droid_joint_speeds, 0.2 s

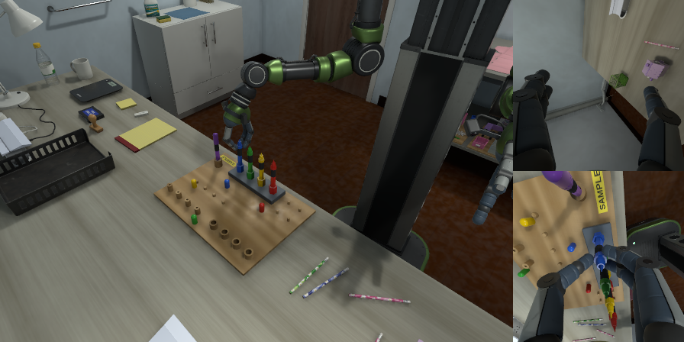R joints 40 -11 103 19 -57 149, 385 -437 144, -1 0 -100, -97 24 1, 12, tips 0 -15 146, 12 14 147, -12 15 147. L joints 0 -3 132 0 -110 0, 546 222 406, 86 0 -51, -51 0 -86, 126, tips 0 75 145, 12 -74 147, -12 -74 147. Torso joints 777. Base. Camera 1047 142 775, -60 -46 -65, -60 80 -1

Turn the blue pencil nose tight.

[0.27, 0.30, -0.28, 0.89, -1.27, -2.14, 0.83, 0.000, -0.009, 0.000, 0.000, 0.011, 0.000, 0.000, 0.009, 0.000, 0.00, 0.00, 0.00, 0.00, 0.00, 0.00, 0.00, 0.000, 0.000, 0.000, 0.000, 0.000, 0.000, 0.000, 0.000, 0.000, 0.000, 0.000, 0.000, 0.00]
